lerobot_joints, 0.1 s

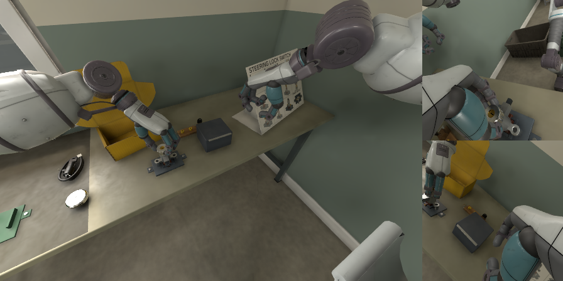R joints 142 93 -92 139 80 -68 35, 542 -348 202, 1 0 -100, 97 25 0, 13, tips 24 35 133, 26 82 135, 9 54 92. L joints 119 31 -84 98 118 -74 -65, 643 -44 92, 0 -2 -100, 61 80 -2, 30, tips 22 -33 153, 33 -84 155, 9 -83 154. Torso joints 283. Base. Camera 249 -37 484, 63 -32 -71, -46 -89 0
{"right_j1.pos": 141.6, "right_j2.pos": 92.6, "right_j3.pos": -91.6, "right_j4.pos": 138.8, "right_j5.pos": 79.6, "right_j6.pos": -68.3, "right_j7.pos": 34.7, "right_grip.pos": 11, "right_thumb_x.pos": 24.2, "right_thumb_y.pos": 34.9, "right_thumb_z.pos": 133.2, "right_index_x.pos": 25.7, "right_index_y.pos": 81.7, "right_index_z.pos": 135.4, "right_middle_x.pos": 8.8, "right_middle_y.pos": 54.3, "right_middle_z.pos": 92.4, "left_j1.pos": 119.3, "left_j2.pos": 31.4, "left_j3.pos": -84.4, "left_j4.pos": 98.5, "left_j5.pos": 118.0, "left_j6.pos": -74.3, "left_j7.pos": -64.7, "left_grip.pos": 25, "left_thumb_x.pos": 22.2, "left_thumb_y.pos": -33.0, "left_thumb_z.pos": 152.6, "left_index_x.pos": 33.2, "left_index_y.pos": -83.7, "left_index_z.pos": 154.6, "left_middle_x.pos": 8.9, "left_middle_y.pos": -82.5, "left_middle_z.pos": 154.2, "t1.pos": 283.2, "forward.pos": 0.0, "left.pos": 0.0, "turn_left.pos": 0.0}

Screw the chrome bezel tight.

{"right_j1.pos": 141.6, "right_j2.pos": 92.7, "right_j3.pos": -91.7, "right_j4.pos": 138.8, "right_j5.pos": 79.6, "right_j6.pos": -68.2, "right_j7.pos": 34.7, "right_grip.pos": 11, "right_thumb_x.pos": 24.3, "right_thumb_y.pos": 34.2, "right_thumb_z.pos": 133.1, "right_index_x.pos": 25.5, "right_index_y.pos": 82.1, "right_index_z.pos": 135.0, "right_middle_x.pos": 8.8, "right_middle_y.pos": 54.2, "right_middle_z.pos": 91.9, "left_j1.pos": 119.5, "left_j2.pos": 24.4, "left_j3.pos": -84.5, "left_j4.pos": 90.7, "left_j5.pos": 121.8, "left_j6.pos": -91.2, "left_j7.pos": -87.0, "left_grip.pos": 12, "left_thumb_x.pos": 22.3, "left_thumb_y.pos": -45.7, "left_thumb_z.pos": 149.7, "left_index_x.pos": 32.3, "left_index_y.pos": -76.8, "left_index_z.pos": 153.2, "left_middle_x.pos": 8.1, "left_middle_y.pos": -75.8, "left_middle_z.pos": 152.1, "t1.pos": 283.5, "forward.pos": 0.0, "left.pos": -0.1, "turn_left.pos": 0.0}
